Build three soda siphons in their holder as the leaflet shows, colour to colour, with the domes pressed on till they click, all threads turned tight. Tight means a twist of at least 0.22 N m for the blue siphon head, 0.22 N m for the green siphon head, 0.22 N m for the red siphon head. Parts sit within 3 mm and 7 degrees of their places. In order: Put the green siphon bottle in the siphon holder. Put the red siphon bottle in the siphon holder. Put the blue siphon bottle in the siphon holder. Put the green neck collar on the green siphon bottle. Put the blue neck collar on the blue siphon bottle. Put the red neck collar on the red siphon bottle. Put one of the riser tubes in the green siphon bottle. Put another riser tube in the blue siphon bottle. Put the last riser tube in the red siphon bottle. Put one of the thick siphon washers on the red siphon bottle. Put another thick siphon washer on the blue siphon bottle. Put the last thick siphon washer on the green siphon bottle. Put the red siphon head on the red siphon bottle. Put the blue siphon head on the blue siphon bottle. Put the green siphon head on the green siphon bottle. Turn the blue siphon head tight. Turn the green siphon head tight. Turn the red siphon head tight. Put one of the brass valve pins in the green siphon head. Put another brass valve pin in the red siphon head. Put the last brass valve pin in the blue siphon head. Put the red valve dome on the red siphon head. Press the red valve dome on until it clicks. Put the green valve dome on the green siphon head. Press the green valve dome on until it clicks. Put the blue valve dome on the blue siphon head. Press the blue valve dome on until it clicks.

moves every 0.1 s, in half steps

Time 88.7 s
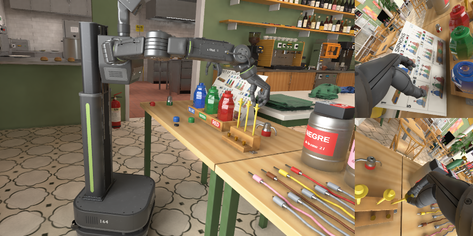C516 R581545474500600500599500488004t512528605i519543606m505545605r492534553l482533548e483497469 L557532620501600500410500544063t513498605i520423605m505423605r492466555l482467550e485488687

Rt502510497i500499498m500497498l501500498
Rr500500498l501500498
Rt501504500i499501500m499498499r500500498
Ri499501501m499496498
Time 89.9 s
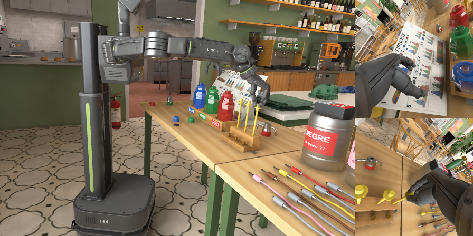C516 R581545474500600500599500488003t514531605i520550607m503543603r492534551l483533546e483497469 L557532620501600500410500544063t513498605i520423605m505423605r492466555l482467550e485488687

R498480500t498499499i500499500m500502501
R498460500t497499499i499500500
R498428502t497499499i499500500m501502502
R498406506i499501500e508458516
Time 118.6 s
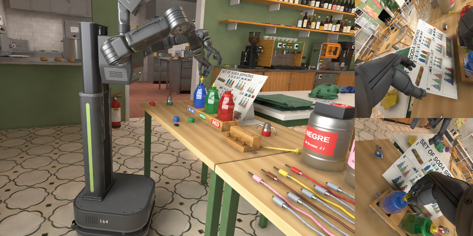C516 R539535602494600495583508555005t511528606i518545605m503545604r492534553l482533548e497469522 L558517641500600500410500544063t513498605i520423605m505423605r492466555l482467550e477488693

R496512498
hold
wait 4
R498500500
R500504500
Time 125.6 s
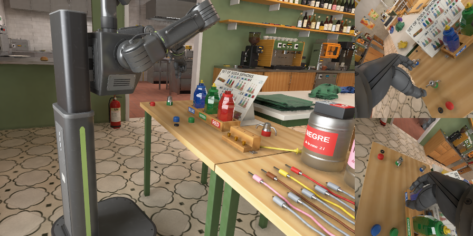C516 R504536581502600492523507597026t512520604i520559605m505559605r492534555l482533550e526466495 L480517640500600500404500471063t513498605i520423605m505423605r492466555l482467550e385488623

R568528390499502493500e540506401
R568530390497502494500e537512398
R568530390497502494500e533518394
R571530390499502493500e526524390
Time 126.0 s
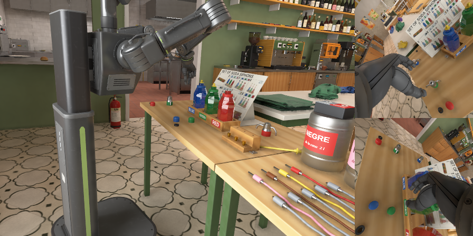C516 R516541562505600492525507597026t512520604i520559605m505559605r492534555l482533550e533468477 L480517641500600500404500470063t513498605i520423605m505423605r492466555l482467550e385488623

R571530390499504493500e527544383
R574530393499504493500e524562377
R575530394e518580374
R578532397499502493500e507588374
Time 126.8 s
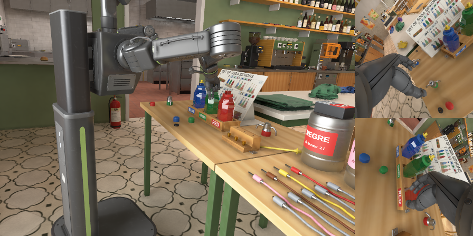C516 R544552526512599492528505596026t512520604i520559605m505559605r492534555l482533550e534493433 L480517640500600500404500470063t513498605i520423605m505423605r492466555l482467550e385488623

R589530408499502493500
R589530411499502493500
R591530412499502493500
R593530415500504492500
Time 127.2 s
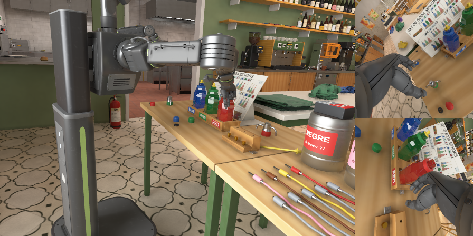C516 R561557510516598491530504595026t512520604i520559605m505559605r492534555l482533550e528501420 L480517640500600500404500470063t513498605i520423605m505423605r492466555l482467550e385488623

R598530417
R599528421499502493500
R600528422499502493500
R600528425500502492500
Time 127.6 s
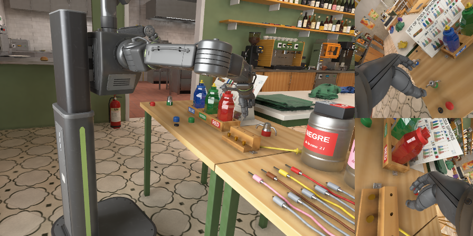C516 R579563495519598491531503595026t512520604i520559605m505559605r492534555l482533550e524504416 L480517640500600500404500470063t513498605i520423605m505423605r492466555l482467550e385488623

R600528425500504492500
R600528425500504492500
R602526426500502492500
R602528426500502492500
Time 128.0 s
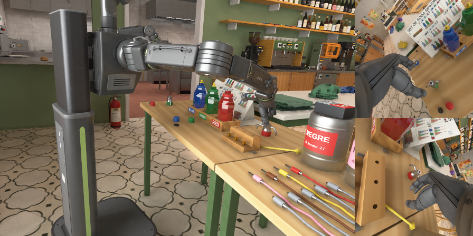C516 R597568482523597491533501594026t512520604i520559605m505559605r492534555l482533550e526505418 L480517640500600500404500470063t513498605i520423605m505423605r492466555l482467550e385488623

R600528428499502490500
R591534435
R576538446499502493500
R550542467
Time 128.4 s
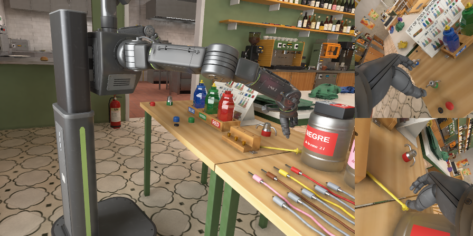C516 R614575470526596490534500594026t512520604i520559605m505559605r492534555l482533550e532508426 L480517640500600500404500470063t513498605i520423605m505423605r492466555l482467550e385488623

R524540484
R506528497
hold
hold
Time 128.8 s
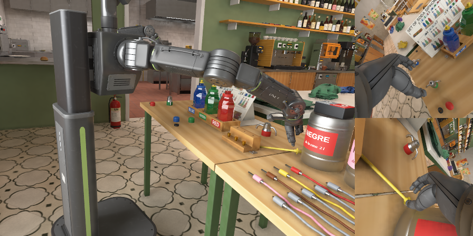C516 R618580467528596490534500594026t512520604i520559605m505559605r492534555l482533550e534511430 L480517640500600500404500470063t513498605i520423605m505423605r492466555l482467550e385488623

hold
hold
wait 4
R497498503
hold
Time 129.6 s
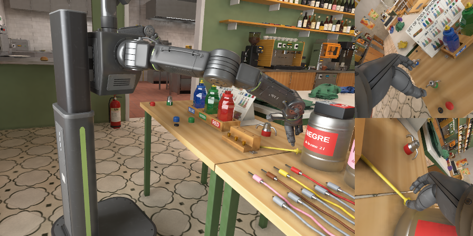C516 R618580468528596490534500594026t512520604i520559605m505559605r492534555l482533550e534511430 L480517640500600500404500470063t513498605i520423605m505423605r492466555l482467550e385488623

hold
hold
R499506501
R500514500e507504513
R501526501e511512520
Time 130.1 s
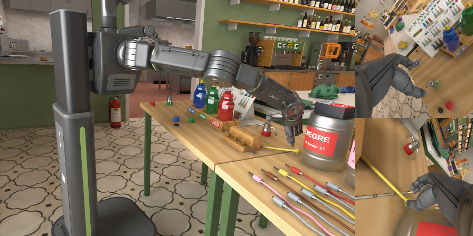C516 R618582468528596490534500594026t512520604i520559605m505559605r492534555l482533550e534511430 L480517640500600500404500470063t513498605i520423605m505423605r492466555l482467550e385488623

R500532500e511516520
R500532500
R499524499
R499512499
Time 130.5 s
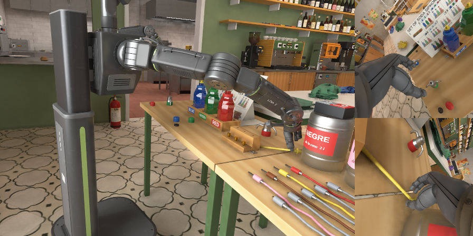C516 R618587468528596490534500594026t512520604i520559605m505559605r492534555l482533550e535514433 L480517640500600500404500470063t513498605i520423605m505423605r492466555l482467550e385488623

hold
R497500500
R497498500500498500500
hold
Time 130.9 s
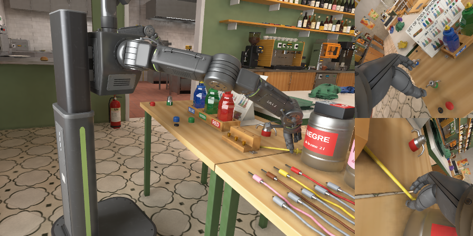C516 R618588468528596490534500594026t512520604i520559605m505559605r492534555l482533550e535514433 L480517640500600500404500470063t513498605i520423605m505423605r492466555l482467550e385488623

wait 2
R499500501t501502500i500497500m500497500
Rt501505500i500495500m500495500
Ri500495500m500495500
Rt500504500i500495500m500495500
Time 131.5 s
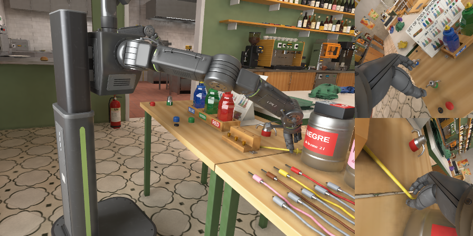C516 R618588468528596490533500594018t513524604i520555605m505554605r492534555l482533550e535515434 L480517640500600500404500470063t513498605i520423605m505423605r492466555l482467550e385488623

Rt500503500i500495500m500495500
Rt500503500i500495500m500495500
Rt500503500i500494500m500495500
Rt500504500i500494500m500495500
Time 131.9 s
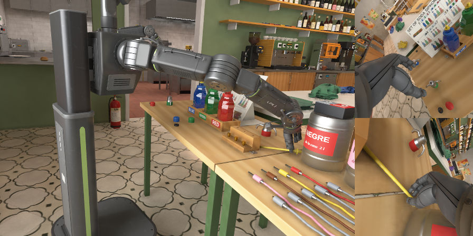C516 R618588468528596490533500594008t513528604i520549606m505549605r492534555l482533550e535515434 L480517640500600500404500470063t513498605i520423605m505423605r492466555l482467550e385488623

Ri500494500m500495500
Rt500504500i500495499m500495499
Rt500503499i499497499m500498499
Rt501509497i499496498m500498498r500500498l500500499
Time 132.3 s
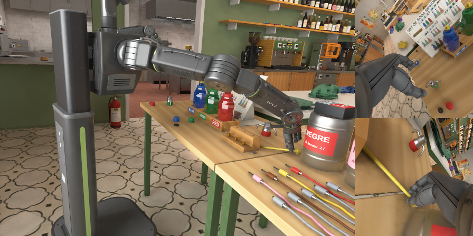C516 R618588468528596490533500594004t513528605i520545606m505545606r492534555l482533550e535515434 L480517640500600500404500470063t513498605i520423605m505423605r492466555l482467550e385488623

Rt501513495i498495497m500496497l501500498
Rt499504500i499501500m499498498
Rt498502501m499496498
Ri499500500m499495498
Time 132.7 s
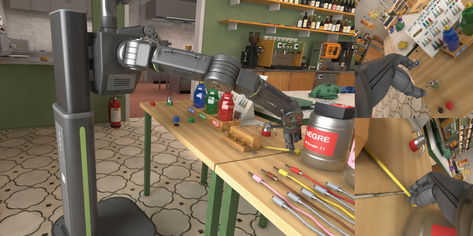C516 R618588468528596490533500594004t512529605i520547606m505545605r492534553l483533548e535515434 L480517640500600500404500470063t513498605i520423605m505423605r492466555l482467550e385488623

Rm499495497
Rt499508498m500495497
Rt500511497m500495497
Rm500495497
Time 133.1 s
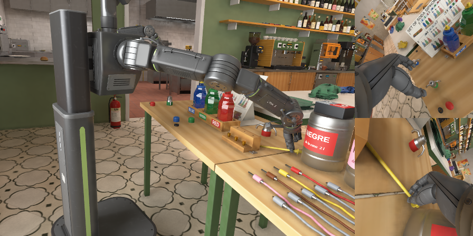C516 R618588468528596490533500594002t511530606i519546606m504543604r492534553l483533548e535514434 L480517640500600500404500470063t513498605i520423605m505423605r492466555l482467550e385488623

hold
hold
hold
R497488500
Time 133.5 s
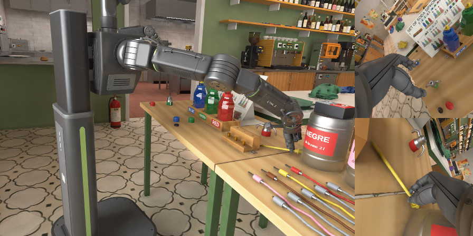C516 R618588468528596490533500594002t511530605i519547606m504543603r492534553l483533548e535514434 L480517640500600500404500470063t513498605i520423605m505423605r492466555l482467550e385488623

R497476500
R499466499
R497464497
R496474499
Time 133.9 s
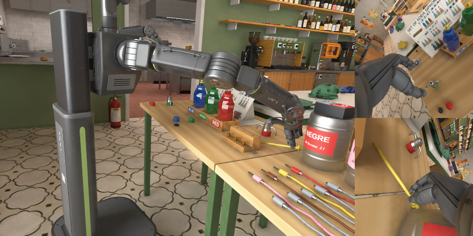C516 R618584468528596490534500594002t511530605i519548606m504543603r492534553l483533548e535512432 L480517640500600500404500470063t513498605i520423605m505423605r492466555l482467550e385488623

hold
hold
hold
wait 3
R499480499
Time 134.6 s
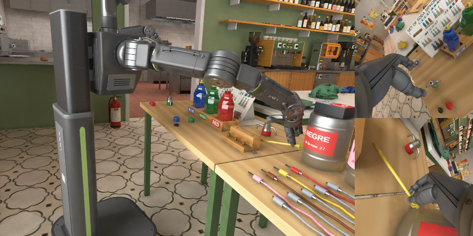C516 R618582468528596490533500594002t511530605i519548606m504543603r492534553l483533548e534511431 L480517640500600500404500470063t513498605i520423605m505423605r492466555l482467550e385488623

R499458499
R497426500
R496404504500500497500
R486392514499496490500
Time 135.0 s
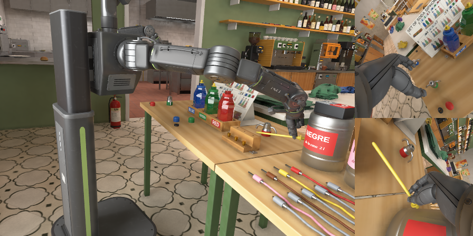C516 R618571468528595490533500594002t511530605i519548606m504543603r492534553l483533548e533507428 L480517640500600500404500470063t513498605i520423605m505423605r492466555l482467550e385488623

R473394530499492482500
R459412544497488472500
R450430555499486465500
R446442562499484462500
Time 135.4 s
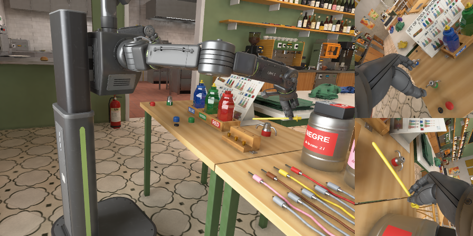C516 R613555475543590491528497596002t511530605i519548606m504543603r492534553l483533548e527504419 L480517640500600500404500470063t513498605i520423605m505423605r492466555l482467550e385488623

R445444564497482460500
R445446564497482460500
R445446564499482459500
R445448564499482459500
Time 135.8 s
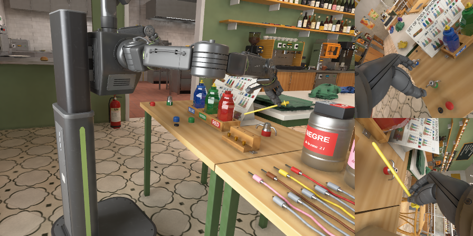C516 R604545487564576495516493598002t511530605i519548606m504543603r492534553l483533548e522505413 L480517640500600500404500470063t513498605i520423605m505423605r492466555l482467550e385488623

R446448562499482459500
R446450562497484460500
R446450562497484460500
R448448564499482459500
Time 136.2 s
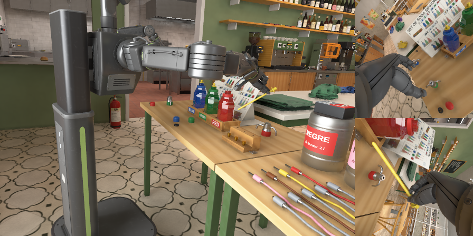C516 R595535498581558501504492600002t511530605i519548606m504543603r492534553l483533548e520506412 L480517640500600500404500470063t513498605i520423605m505423605r492466555l482467550e385488623

R449448562497482458500
R448448561497482458500
R448448561497482460500
R449450562497482460500
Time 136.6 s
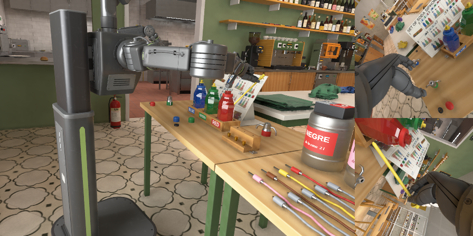C516 R586526510593536510491494599002t511530605i519548606m504543603r492534553l483533548e521505413 L480517640500600500404500470063t513498605i520423605m505423605r492466555l482467550e385488623

R450450561497484460500
R450450561497484458500e524484527 Le503500500
R450448561497484458500
R450448561497482458500
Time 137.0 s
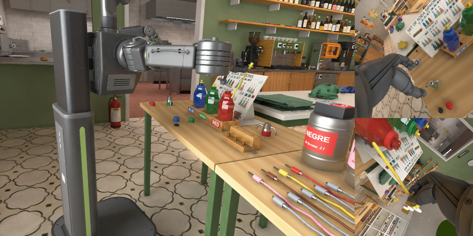C516 R578516521597512519481500598002t511530605i519548606m504543603r492534553l483533548e525503417 L480517640500600500404500470063t513498605i520423605m505423605r492466555l482467550e385488623

R450450561497482460500
R450450561499482459500
R452452559497482460500
R455464554497484463500
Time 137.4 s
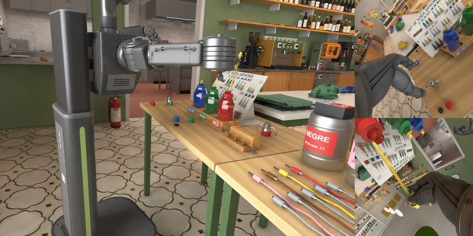C516 R569507533595488530471508595002t511530605i519548606m504543603r492534553l483533548e530501424 L480517640500600500404500470063t513498605i520423605m505423605r492466555l482467550e385488623

R462480547499488467500e523490534
R473504530500492477500e517496528
R486518514
R494520503
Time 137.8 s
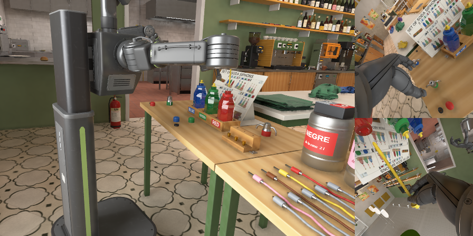C516 R564505540590474535467513594002t511530605i519548606m504543603r492534553l483533548e533500429 L480517640500600500404500470063t513498605i520423605m505423605r492466555l482467550e385488623

hold
R499502499
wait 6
R500500497
hold
hold
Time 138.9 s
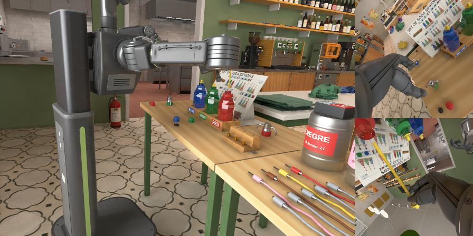C516 R564507540590474535467513594002t511530605i519548606m504543603r492534553l483533548e533500429 L480517640500600500404500470063t513498605i520423605m505423605r492466555l482467550e385488623

hold
R500504497493500501500
R501508499487500504500
R501508499
R499504499494498503500
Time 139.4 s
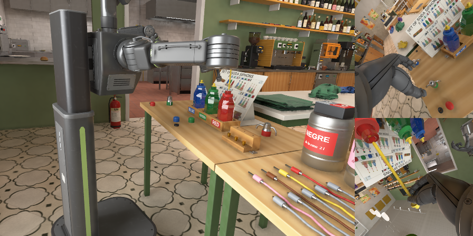C516 R564508540590477537467518593002t511530605i519548606m504543603r492534553l483533548e533500429 L480517640500600500404500470063t513498605i520423605m505423605r492466555l482467550e385488623

R499500499
hold
hold
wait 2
R499510499
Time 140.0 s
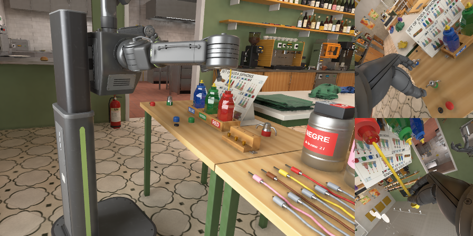C516 R564508540590478537466518592002t511530605i519548606m504543603r492534553l483533548e533500429 L480517640500600500404500470063t513498605i520423605m505423605r492466555l482467550e385488623

R499524499
R499540499
R499554499
R499570499
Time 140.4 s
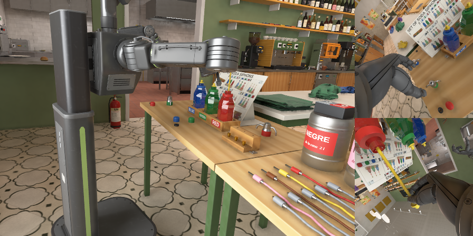C516 R564515540590478537466518592002t511530605i519548606m504543603r492534553l483533548e534502429 L480517640500600500404500470063t513498605i520423605m505423605r492466555l482467550e385488623

R499584499
R497592497e511528523
R497590497
R497578497
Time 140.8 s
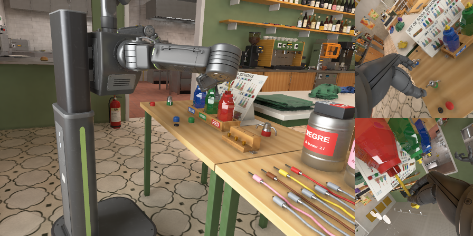C516 R564530540590478537466518592002t511530605i519548606m504543603r492534553l483533548e535507432 L480517640500600500404500470063t513498605i520423605m505423605r492466555l482467550e385488623

R499562499
R499546499
R499534499
R499522499
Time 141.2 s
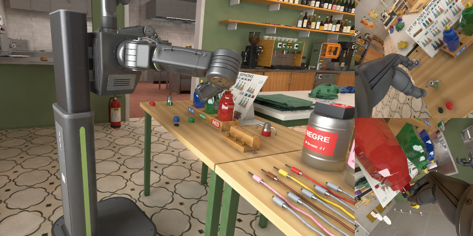C516 R564540540590478537466518592002t511530605i519548606m504543603r492534553l483533548e536511435 L480517640500600500404500470063t513498605i520423605m505423605r492466555l482467550e385488623

hold
Rt499504498
hold
hold
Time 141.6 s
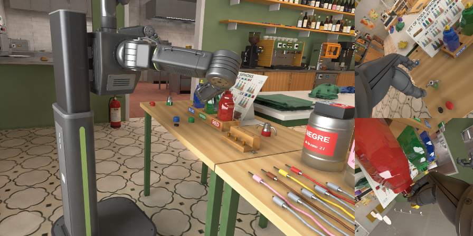C516 R564541540590478537466518592003t511529605i519547606m504542603r492534553l483533548e536512435 L480517640500600500404500470063t513498605i520423605m505423605r492466555l482467550e385488623

Rt500508497i500499500m500497498
Rt501512496
hold
hold
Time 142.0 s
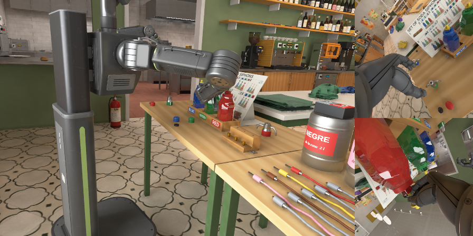C516 R564541540590478537466518592002t512531604i519548606m503543603r492534553l483533548e536512435 L480517640500600500404500470063t513498605i520423605m505423605r492466555l482467550e385488623

R500496497t500501500i500499500m500498499
R500492497t500499500m500499500
Rt500498500i500501500m500501500
Rt500498500m500502500
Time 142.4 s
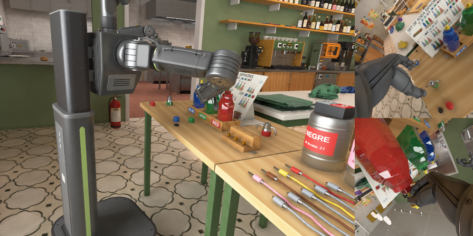C516 R564540540590478538466518592004t512529605i519548607m503543603r492534553l483533548e536511435 L480517640500600500404500470063t513498605i520423605m505423605r492466555l482467550e385488623

Rt500498500i500503500m500503500
Rt500497500i499503500m500503500
Rt500493500i500509499m500510501r500500501l500500501
Rt501488500i501513499m501516502
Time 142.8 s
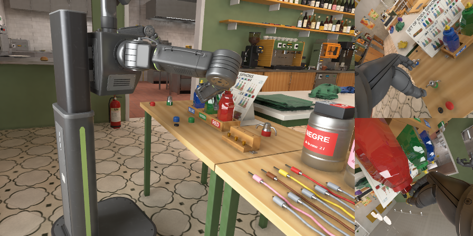C516 R564540540590478537466518592012t511525605i518552606m503548603r492534554l483533548e536511435 L480517640500600500404500470063t513498605i520423605m505423605r492466555l482467550e385488623

Rt501488500i501513499m501516502r500500502l500500501
Rm502510501l500500501
Ri501503500
hold
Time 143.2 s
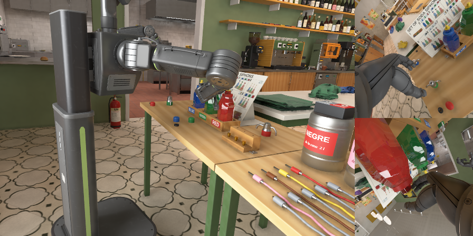C516 R564540540590478537466518592037t512514605i519565605m505564605r492534555l483533549e536511435 L480517640500600500404500470063t513498605i520423605m505423605r492466555l482467550e385488623

hold
Rm500501500
hold
hold
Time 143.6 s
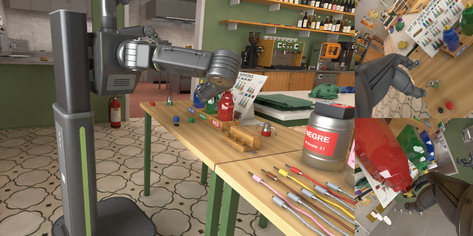C516 R564540540590478537466518592039t512514605i520565606m505565605r492534555l482533550e536511435 L480517640500600500404500470063t513498605i520423605m505423605r492466555l482467550e385488623

hold
hold
hold
hold
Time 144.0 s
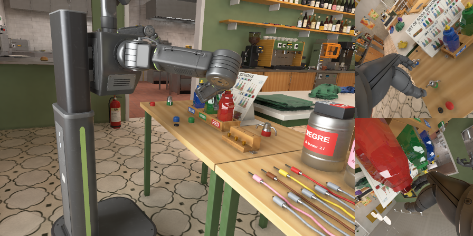C516 R564540540590478537466518592039t512513605i520565606m505565605r492534555l482533550e536511435 L480517640500600500404500470063t513498605i520423605m505423605r492466555l482467550e385488623

hold
hold
hold
hold
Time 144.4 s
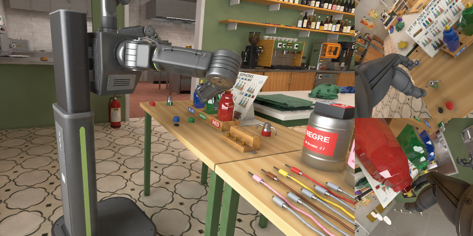C516 R564540540590478537466518592039t512513605i520565606m505565605r492534555l482533550e536511435 L480517640500600500404500470063t513498605i520423605m505423605r492466555l482467550e385488623

hold
hold
hold
hold
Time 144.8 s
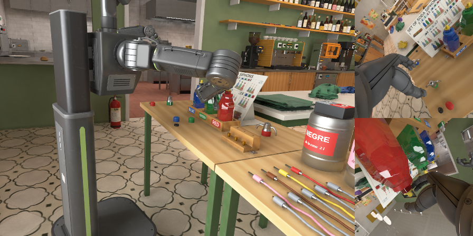C516 R564540540590478537466518592039t512513605i520565606m505565605r492534555l482533550e536511435 L480517640500600500404500470063t513498605i520423605m505423605r492466555l482467550e385488623

hold
hold
hold
R499480499t500499500i500501500m500501500
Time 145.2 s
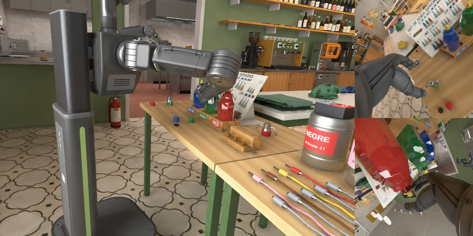C516 R564540540590478537466518592039t512513605i520565606m505565605r492534555l482533550e536511435 L480517640500600500404500470063t513498605i520423605m505423605r492466555l482467550e385488623

R499460499t500494500i500506500m500506500
R494434500500500503500
R487424499497500508500
R475444497493500518500e494464486 Le503498500
